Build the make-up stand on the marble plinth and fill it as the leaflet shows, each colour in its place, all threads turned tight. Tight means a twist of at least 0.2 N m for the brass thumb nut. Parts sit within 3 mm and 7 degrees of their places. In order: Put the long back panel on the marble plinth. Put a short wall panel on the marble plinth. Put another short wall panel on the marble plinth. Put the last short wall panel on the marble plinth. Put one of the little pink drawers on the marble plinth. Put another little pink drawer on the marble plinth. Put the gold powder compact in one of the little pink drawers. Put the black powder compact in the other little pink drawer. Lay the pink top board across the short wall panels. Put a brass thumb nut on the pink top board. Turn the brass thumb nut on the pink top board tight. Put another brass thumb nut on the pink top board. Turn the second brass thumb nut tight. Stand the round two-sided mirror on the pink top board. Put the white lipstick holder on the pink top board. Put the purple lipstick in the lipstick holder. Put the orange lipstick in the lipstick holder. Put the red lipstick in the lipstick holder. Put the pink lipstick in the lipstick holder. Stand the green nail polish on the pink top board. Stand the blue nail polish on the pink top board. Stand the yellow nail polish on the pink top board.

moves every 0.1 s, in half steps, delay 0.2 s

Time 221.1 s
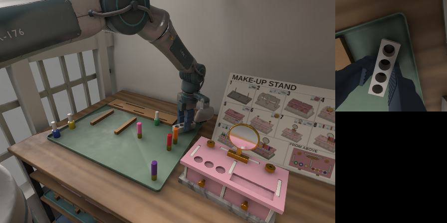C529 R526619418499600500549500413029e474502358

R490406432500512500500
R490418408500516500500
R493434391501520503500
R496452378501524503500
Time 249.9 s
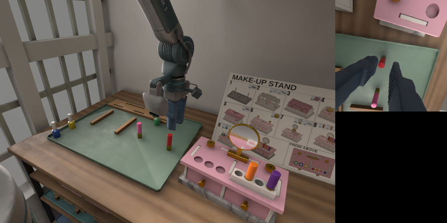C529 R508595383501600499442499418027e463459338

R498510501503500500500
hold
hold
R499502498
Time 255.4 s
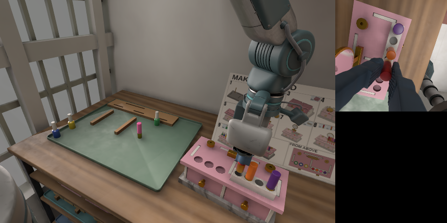C529 R550583334499600499444498417017e481459309

R497512499
R497512499
R497512499
R497512499
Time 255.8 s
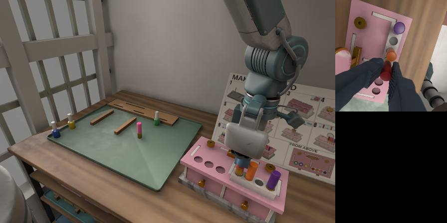C529 R550586334500600497444497417016e482460310

R497512499
R497512499
R497514499
R497514499
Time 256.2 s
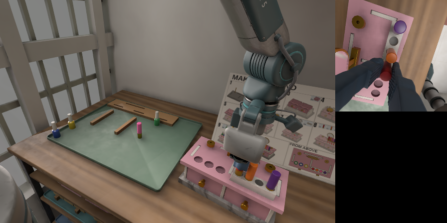C529 R550588334500600497444498417016e483461310

R497512499
R497510499
hold
hold
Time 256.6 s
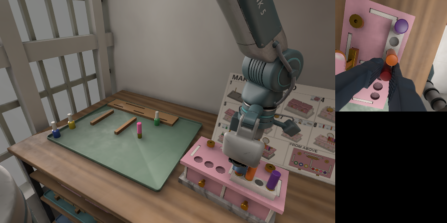C529 R550591334500600497444497417016e484462311

R497502499499500498510
hold
hold
hold
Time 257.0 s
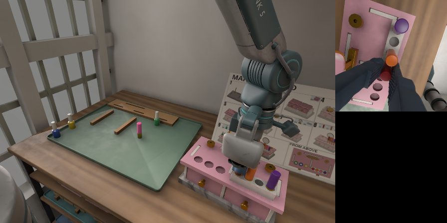C529 R550591334500600497444498417016e484463311

hold
R496494498
R495484496
R489464498
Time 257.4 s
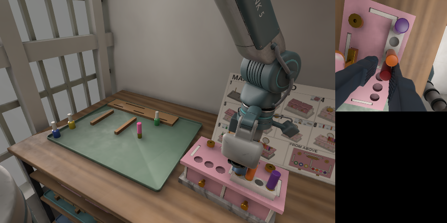C529 R550591334500600497444497417027e484463311

R478446500502500499503
R451440514503500501503
R421448526501500502503
R399468547
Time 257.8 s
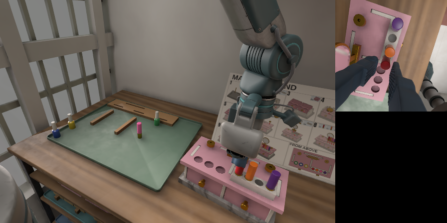C529 R547583334501600498444498417027e480458310

R387486562500500500500
R387500576
R393506584
R400512592501500502500
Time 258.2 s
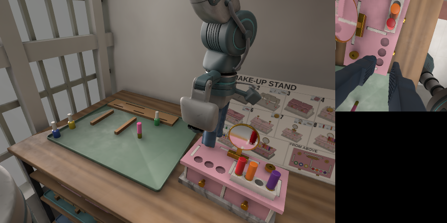C529 R527577344501600498443499418030e467448312

R404514597
R407518602504502502500
R411520604
R413526603
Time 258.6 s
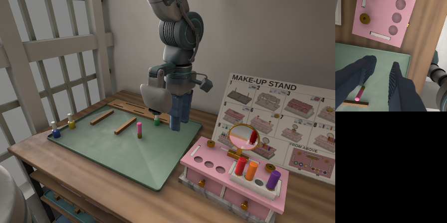C529 R508579363501600498443499418030e458446321

R415528605
R418536606
R420544602504500502500
R429560591
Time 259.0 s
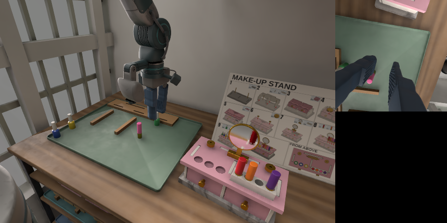C529 R490584384501600498443499418030e451448333

R439572574
R457570550
R476556529
R491532511
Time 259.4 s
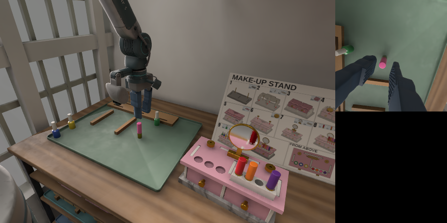C529 R477596401500600499443499418030e447457347

hold
hold
R499502498
hold
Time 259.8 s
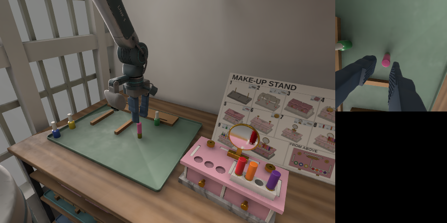C529 R475602404500600500443500418030e447462352

hold
hold
R502500496
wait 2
R499502498
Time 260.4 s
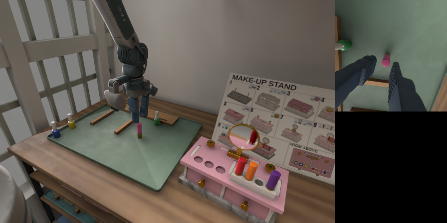C529 R475602403500600500443500418030e447462352

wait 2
R500506500
R500514500
R500526500
R499536498
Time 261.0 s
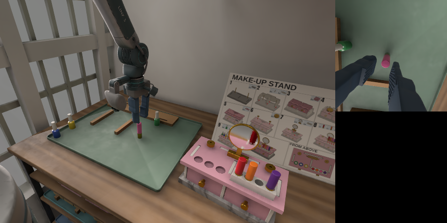C529 R475602403500600500443500418030e447462352

R500542500
R500540500
R500530500
R500520500
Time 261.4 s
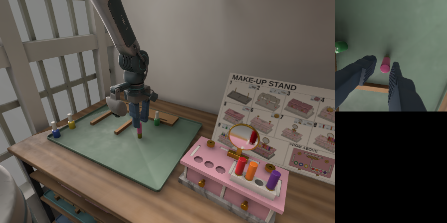C529 R475609404500600500443500418030e449467355

R500510500
hold
hold
R499500498500500500470
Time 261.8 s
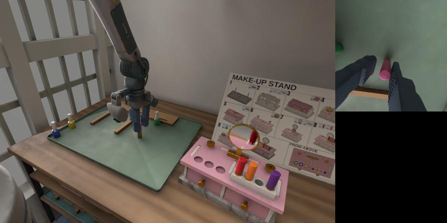C529 R476613404500600500443500418030e450470357

hold
hold
hold
hold
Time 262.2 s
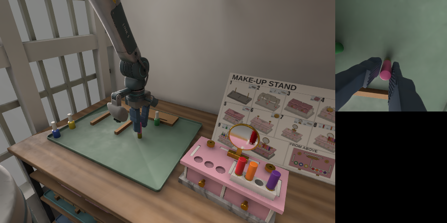C529 R476613404500600500443500418018e450470357

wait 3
R499490498
R501474497
R502442496
R508416490
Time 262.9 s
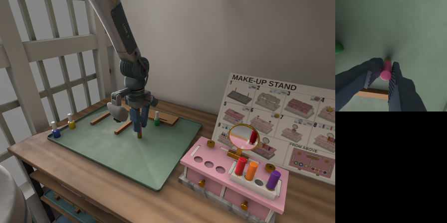C529 R476613404500600500443500418017e450469357

R523394477
R540390460
R561402441
R578418427
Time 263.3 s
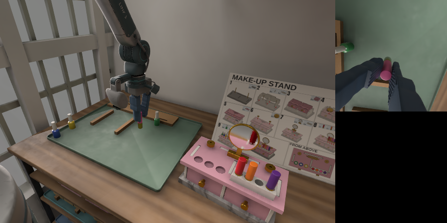C529 R478597402500600500443500418017e447459349

R590432416
R595438412
R597444411497498499500
R597448408
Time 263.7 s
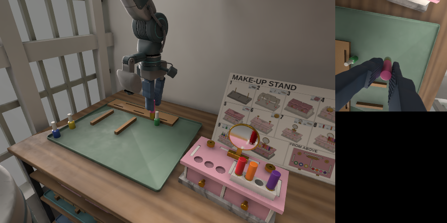C529 R492579389499600501443500418017e450449334

R597450409
R597450408
R598448409
R600450408
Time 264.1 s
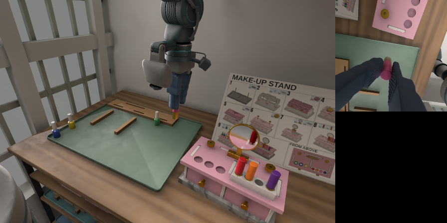C529 R511568371499600500443499418017e455444322

R600452408
R600454408
R600458408
R598466409498498501500
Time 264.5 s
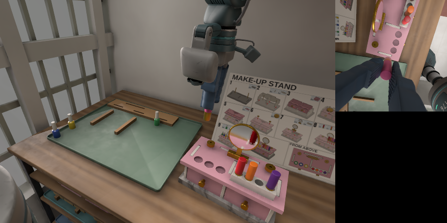C529 R532557353499600500443499418017e461444312

R591488414
R581520424
R557566445
R532602469
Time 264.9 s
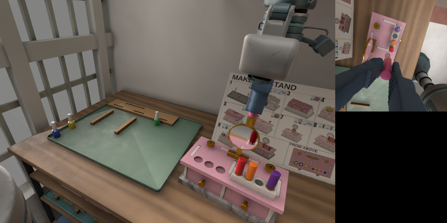C529 R551550335497600500444499417017e470448305

R513626487
R502626496
R497602499
R497566502
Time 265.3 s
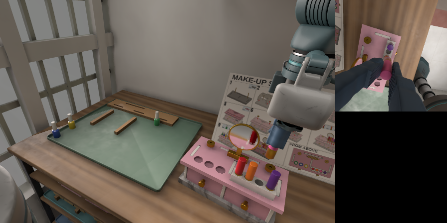C529 R560567327497600500444498417017e481457304

R496532501
hold
hold
hold
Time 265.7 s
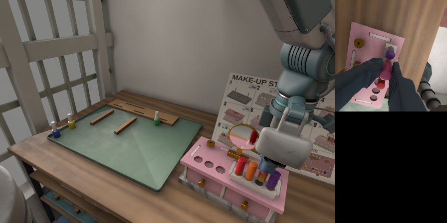C529 R560582326498600499444498417017e486463305

hold
hold
hold
R496500501
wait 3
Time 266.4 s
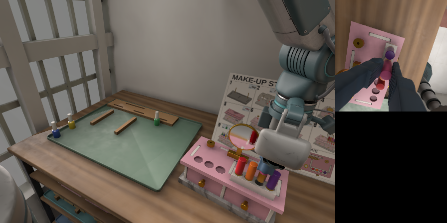C529 R560583326498600499444498417017e486463305

hold
R497504499499500498500
R498508501498500497500
R497512502
R497512499498500497500
R496512498
